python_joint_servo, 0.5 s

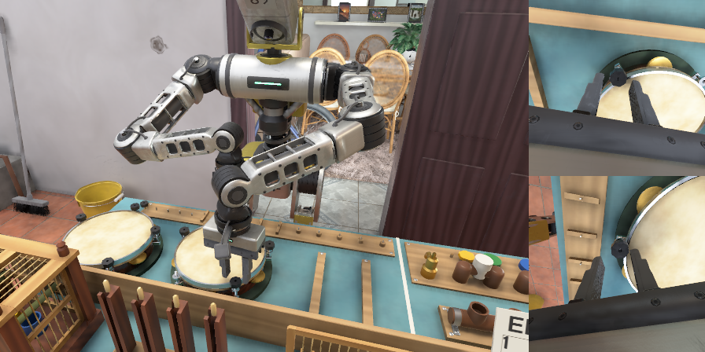R joints 58 24 -75 119 -116 104 155, 319 -44 895, 0 0 -100, 92 39 0, 36. L joints 88 9 -104 63 -86 76 -133, 531 38 894, 0 0 -100, -12 -99 0, 36. Torso joints 432. Base. Camera 998 214 1398, -85 -21 -48, -25 97 0
right.servo_j([1.009, 0.415, -1.306, 2.072, -2.020, 1.819, 2.702])
right.gripper.move(0.036)
left.servo_j([1.531, 0.159, -1.811, 1.093, -1.494, 1.334, -2.330])
left.gripper.move(0.036)
torso.move(0.432)
base.move(0.000, 0.000, 0.000)

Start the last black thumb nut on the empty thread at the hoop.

right.servo_j([1.040, 0.855, -1.320, 2.328, -1.929, 1.683, 1.832])
left.servo_j([1.600, 0.257, -1.853, 1.327, -1.478, 1.314, -1.119])
